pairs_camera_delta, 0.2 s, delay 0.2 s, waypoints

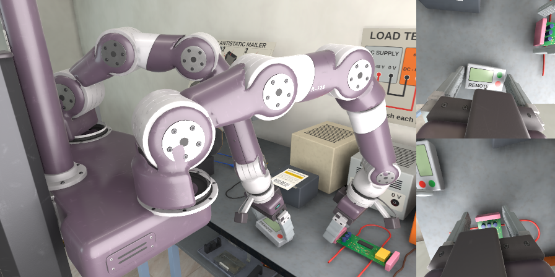R 342 238 829, -18 78 60, 75 -29 60, 74. L 178 232 848, 36 76 53, 57 28 -78, 94. Base. Camera 579, -5 -92 -38

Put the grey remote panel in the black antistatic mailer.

R: position x=+3 y=+11 z=+5 rotation rx=+0.2 ry=+0.0 rz=+0.3 | L: position x=-1 y=+16 z=+9 rotation rx=+0.2 ry=-0.5 rz=-0.4 | base forward=+0 left=+0 turn_left=+0.0
